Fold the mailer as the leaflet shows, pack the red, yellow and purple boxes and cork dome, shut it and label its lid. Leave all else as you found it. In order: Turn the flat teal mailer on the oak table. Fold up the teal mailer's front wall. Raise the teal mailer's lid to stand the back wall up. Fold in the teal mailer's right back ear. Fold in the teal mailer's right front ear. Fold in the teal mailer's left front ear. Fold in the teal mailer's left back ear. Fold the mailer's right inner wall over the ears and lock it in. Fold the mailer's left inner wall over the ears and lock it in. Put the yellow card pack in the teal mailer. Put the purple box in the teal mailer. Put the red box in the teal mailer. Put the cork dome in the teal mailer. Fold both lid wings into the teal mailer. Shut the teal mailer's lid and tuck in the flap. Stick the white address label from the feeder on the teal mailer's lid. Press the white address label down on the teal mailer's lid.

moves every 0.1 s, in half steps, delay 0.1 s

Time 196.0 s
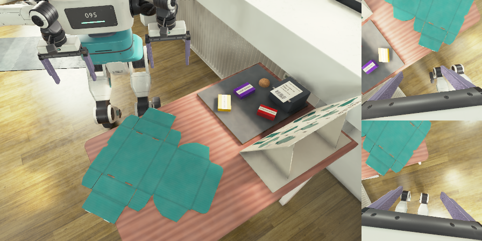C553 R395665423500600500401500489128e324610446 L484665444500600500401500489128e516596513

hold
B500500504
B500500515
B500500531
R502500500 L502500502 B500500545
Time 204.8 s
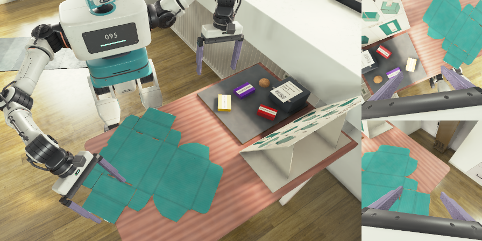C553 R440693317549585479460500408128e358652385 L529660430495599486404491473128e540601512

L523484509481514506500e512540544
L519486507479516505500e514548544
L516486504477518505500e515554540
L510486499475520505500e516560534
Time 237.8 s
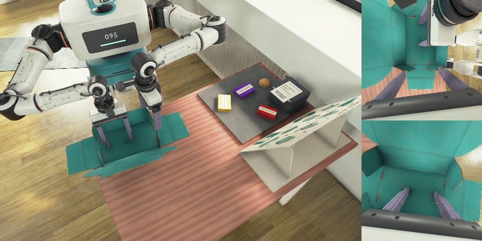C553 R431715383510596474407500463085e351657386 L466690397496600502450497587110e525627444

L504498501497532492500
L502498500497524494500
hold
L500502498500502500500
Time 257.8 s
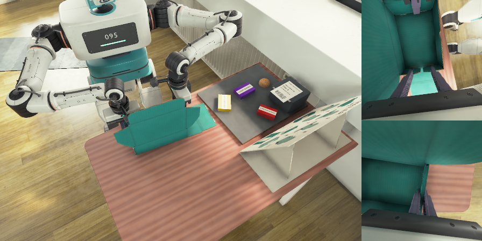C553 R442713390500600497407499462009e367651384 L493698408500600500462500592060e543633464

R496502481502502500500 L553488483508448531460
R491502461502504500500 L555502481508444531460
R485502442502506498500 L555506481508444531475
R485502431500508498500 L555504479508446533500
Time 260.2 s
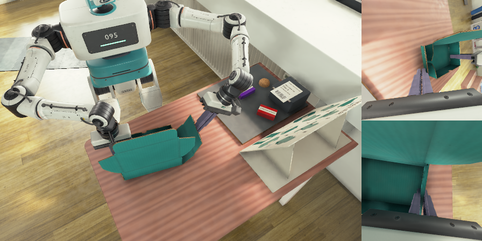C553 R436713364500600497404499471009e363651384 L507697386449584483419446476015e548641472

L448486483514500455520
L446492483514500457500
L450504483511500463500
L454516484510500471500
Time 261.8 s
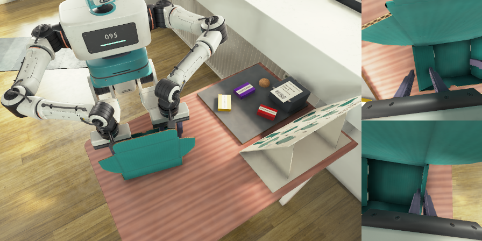C553 R436713364501600497404500471009e363651384 L485705379500600497404499471040e525628444

L500550500502500502497
L502538500
L504530502500500500496
R498510500 L516518504500502500497
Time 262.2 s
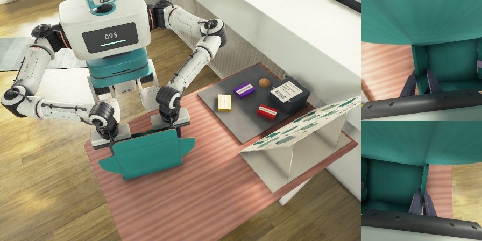C553 R436713364500600497404499472009e363651384 L486711379500600498404500470031e525631443

R492510499 L525512507500500500494
R490510499 L533508510502500500495
R486510498 L535506511502500498480
L529504508
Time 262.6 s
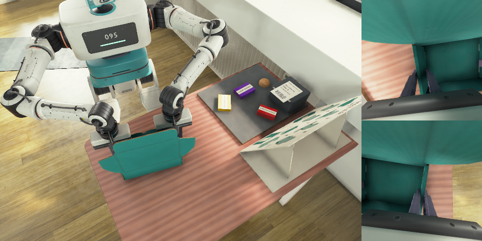C553 R436713365501600497404500471009e363651384 L488712380498600497404497472030e528632445

R483510494 L522504505
R490510497e496496499 L506506499503498494500
R498510498 L496508498
L498508498
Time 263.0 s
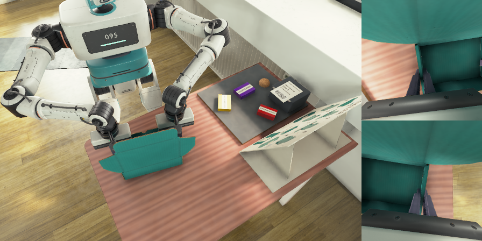C553 R436713365501600497404500471009e363650384 L489712380499600497404498471010e528632446

R500510500
L498508498
hold
hold
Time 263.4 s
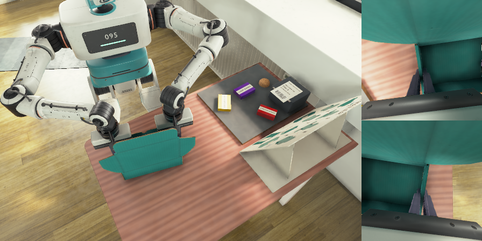C553 R436713365501600497404500471009e363650384 L489712380500600498404500471010e528632445

hold
L500516498
L502526498
L502534498e498506498
L502540498
L502542498
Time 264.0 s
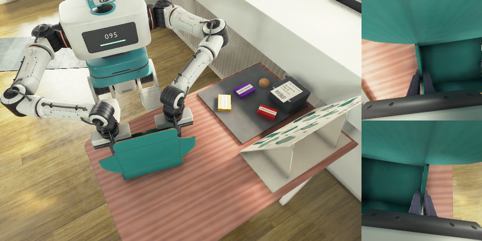C553 R436713365501600497404500471009e363650384 L489712380500600498404499471010e527631445

hold
L502534500
L502534500
hold
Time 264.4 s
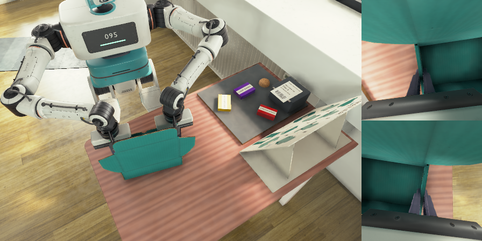C553 R436713365501600497404500471009e363650384 L489713380501600497404500471010e527631444

L502534500502500500520
L502524500
R500510500502500500521 L504508502
R502508500 L502478502
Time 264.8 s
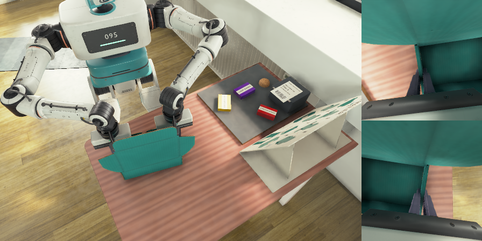C553 R436713365501600497404500471009e363650384 L489713380501600497404500471010e527631444

R504506499 L500438500500500502540
R504484499502498500500 L514406504498502502540
R500448498500498500510 L540392515498504500528e521450537
R492412497500492500500 L574412536496508498500e544460564
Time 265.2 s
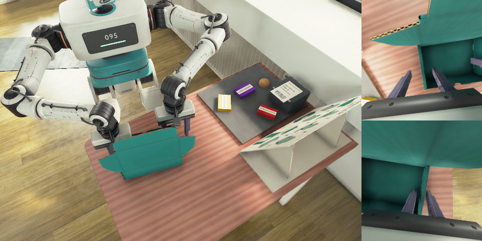C553 R437711364501600497404500471034e364649384 L492699381500600497404499472078e529627447

R483390494500482502500 L606456554492514497500e567488589
R469394488498462502500 L618494574490518499500e580512615
R456416482498440504500 L609508593488520498500e577524635
R444438479498428504500e461464505 L593514605488522498500e564534645
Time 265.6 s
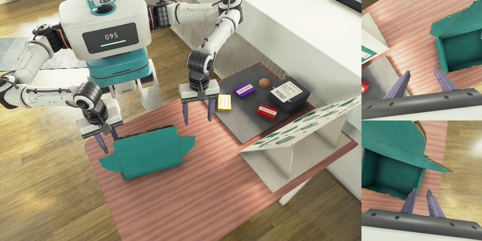C553 R432689362501600496413499451034e361639384 L514690395501599490401499483079e542623466

R443450476496426503500e455460508 L584518612488524498500e548546655
R443454476496424503500e454468510 L582522615488524498500e532558661
R445454477496424503500e456474510 L582522615488522498500
R445456477495424505500e456470514 L570520602490518499500
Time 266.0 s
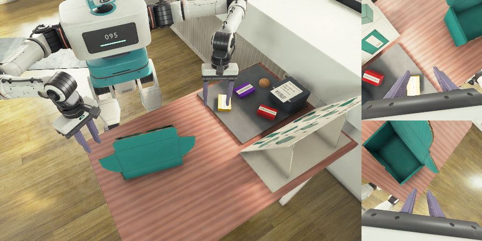C553 R419677357501600494453495412034e352631386 L533694419499598479400499501079e553633501

R445456477495424505500e460470515 L553514577494514499500
R450460479498434504500 L532508547498508500500
R462470483498450504500
R479484489498470502500e487490506
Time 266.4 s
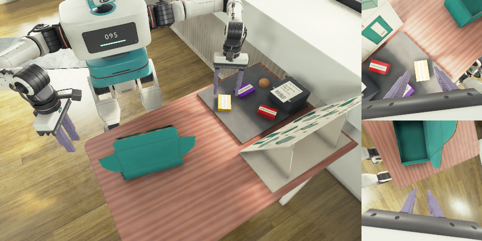C553 R408668353503600492503492400034e343626389 L543696433497597474400499510079e551644524

R493494495e493488505 L502502500500500498500
hold
R500500500
R500502500500500500500 L498502500500500500497
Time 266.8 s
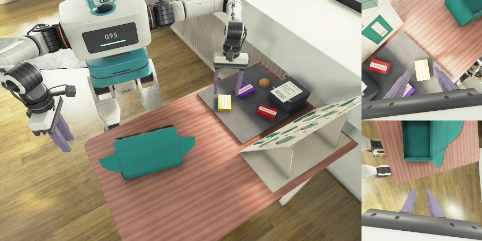C553 R406666352503600491512491401034e341624390 L543697433498597474401500510079e551644525

L500514500
L502534498
L502550498
L502558498
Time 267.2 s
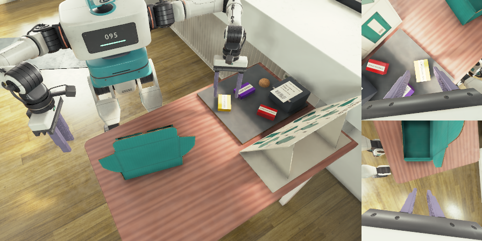C553 R406667352503600491512491401034e341624390 L543702433498597474401500510076e551644525

L500552498
L500536498
L502520498500500500500
hold
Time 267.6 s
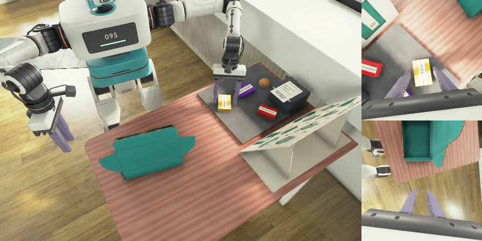C553 R406667352503600491512491401034e341624390 L543711433497597474401500510076e551645525

L500500500
L498498500500500500497
L500500500
L500500500
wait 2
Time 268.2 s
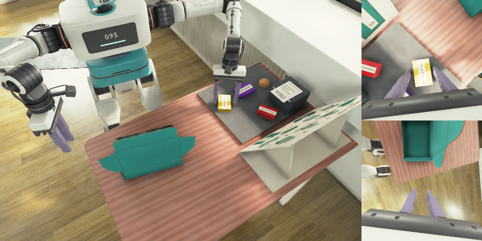C553 R406667352503600491512491401034e341624390 L543712433497597475401500510076e551645525

L500500500500500500497
hold
L500500500500500500497
hold
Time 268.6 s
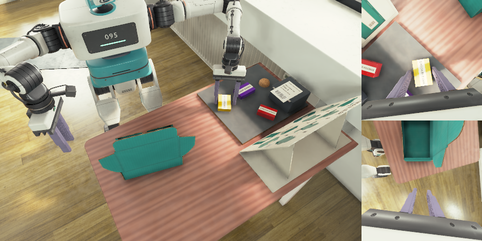C553 R406667352503600491512491401034e341624390 L543712433497597475401500510070e551645525

L500500500500500500497
hold
L500500500500500500497
hold
